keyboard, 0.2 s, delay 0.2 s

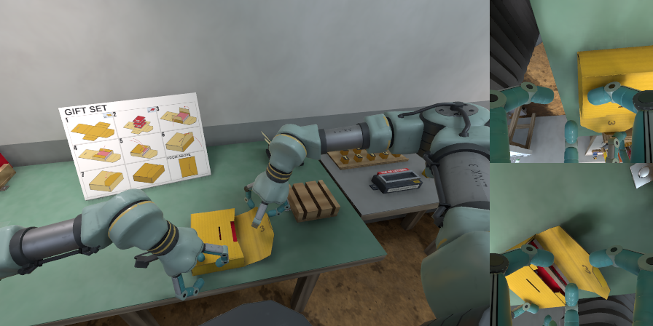R 39 502 393, -26 96 -5, 63 13 -77, 48, tips 0 -32 133, 28 16 132, -27 16 133. L -83 508 246, 43 90 9, -55 18 82, 47, tips 0 30 132, 28 -16 133, -28 -16 132. Base. Camera 556, 0 62 78, 100 0 0

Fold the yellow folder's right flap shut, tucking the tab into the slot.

R> a1 r1 x2 L> z2
